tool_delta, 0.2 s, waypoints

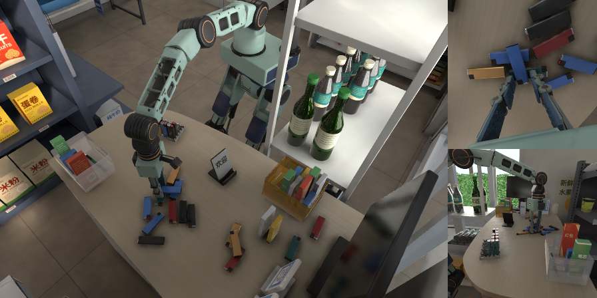R -206 833 520, 0 100 0, -7 0 -100, 34. Base. Camera 866, 0 77 63, 100 0 0

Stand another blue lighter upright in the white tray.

R500500501 B500500500
